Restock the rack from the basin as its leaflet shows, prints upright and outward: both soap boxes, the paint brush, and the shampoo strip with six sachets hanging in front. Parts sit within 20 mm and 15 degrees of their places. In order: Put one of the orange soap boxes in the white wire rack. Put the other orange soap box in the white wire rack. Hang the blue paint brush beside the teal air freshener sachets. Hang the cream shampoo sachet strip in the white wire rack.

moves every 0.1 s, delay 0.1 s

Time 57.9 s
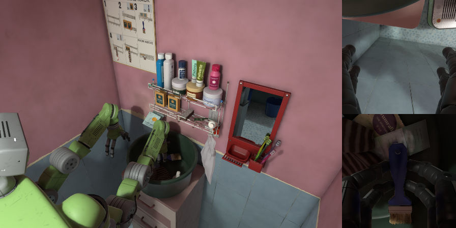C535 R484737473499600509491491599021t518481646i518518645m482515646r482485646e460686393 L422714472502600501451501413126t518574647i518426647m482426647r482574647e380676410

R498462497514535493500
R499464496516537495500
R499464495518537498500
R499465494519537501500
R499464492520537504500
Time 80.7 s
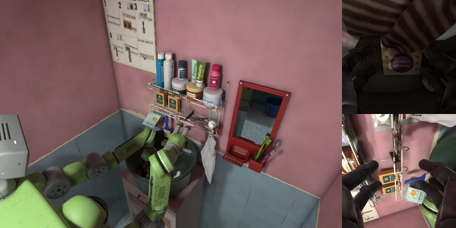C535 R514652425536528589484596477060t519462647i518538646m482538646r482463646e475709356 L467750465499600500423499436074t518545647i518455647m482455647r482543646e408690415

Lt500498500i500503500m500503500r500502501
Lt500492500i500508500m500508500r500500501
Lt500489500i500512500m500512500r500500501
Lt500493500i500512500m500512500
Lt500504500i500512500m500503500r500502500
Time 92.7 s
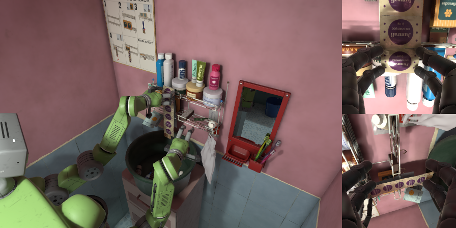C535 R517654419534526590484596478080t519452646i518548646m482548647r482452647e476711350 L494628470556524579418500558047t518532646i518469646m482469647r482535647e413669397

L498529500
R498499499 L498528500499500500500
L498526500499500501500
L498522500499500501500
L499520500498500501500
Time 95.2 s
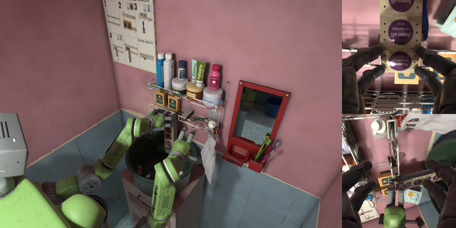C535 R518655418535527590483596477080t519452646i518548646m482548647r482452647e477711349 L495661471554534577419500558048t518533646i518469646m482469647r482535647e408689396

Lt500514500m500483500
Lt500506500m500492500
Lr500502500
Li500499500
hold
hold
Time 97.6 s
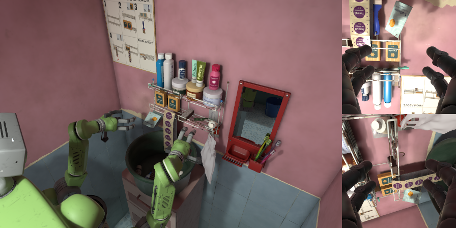C535 R517655418535527590483596477080t519452646i518548646m482548647r482452647e477711349 L442654459555533576419500558082t518549647i518451646m482451647r482549647e382703391

L498499500
hold
hold
hold
hold
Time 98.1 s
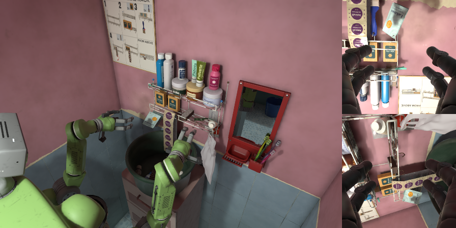C535 R518655418535527590483596477080t519452646i518548646m482548647r482452647e477711349 L440654459555534577419500558082t518549647i518451646m482451647r482549647e381703391

hold
hold
hold
hold
hold
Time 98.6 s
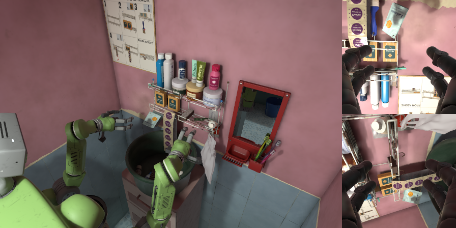C535 R518655418535527590483596477080t519452646i518548646m482548647r482452647e477711349 L440654459554534577419500558082t518549647i518451646m482451647r482549647e381703391

hold
hold
hold
hold
hold
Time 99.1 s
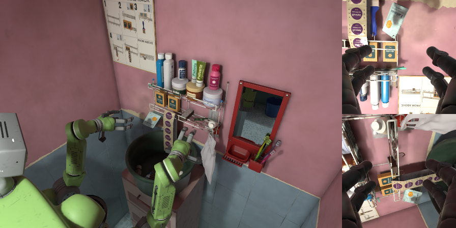C535 R518655418535527590483596477080t519452646i518548646m482548647r482452647e477711349 L440654459554534577419500558082t518549647i518451646m482451647r482549647e381703391

done
